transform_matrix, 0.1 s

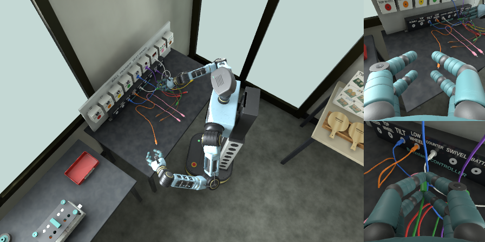R 523 -233 107, 84 19 -52, 21 -98 -1, 0, tips 19 -3 131, 19 7 132, -19 6 132, -19 -10 132. L 402 358 255, 59 -69 -43, -76 -65 0, 22, tips 19 19 131, 19 -19 131, -19 -19 131, -19 19 131. Base. Camera 154 834 1731, 8 -45 -89, -98 -22 3
right matrix: 0.505 0.215 0.836 0.523 0.104 -0.977 0.188 -0.233 0.857 -0.008 -0.516 0.107; gripper: 0.000; thumb: 0.019 -0.003 0.131; index: 0.019 0.007 0.132; middle: -0.019 0.006 0.132; ring: -0.019 -0.010 0.132
left matrix: 0.275 -0.762 0.586 0.402 -0.325 -0.647 -0.689 0.358 0.905 -0.001 -0.426 0.255; gripper: 0.022; thumb: 0.019 0.019 0.131; index: 0.019 -0.019 0.131; middle: -0.019 -0.019 0.131; ring: -0.019 0.019 0.131
base: 0.000 0.000 0.000

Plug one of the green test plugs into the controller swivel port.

right matrix: 0.414 0.008 0.910 0.539 0.002 -1.000 0.008 -0.243 0.910 -0.002 -0.414 0.097; thumb: 0.019 0.021 0.116; index: 0.019 -0.029 0.107; middle: -0.019 -0.029 0.106; ring: -0.019 0.027 0.107
left matrix: 0.273 -0.762 0.587 0.402 -0.324 -0.647 -0.690 0.359 0.906 -0.002 -0.424 0.254; index: 0.019 -0.020 0.131; ring: -0.019 0.020 0.131
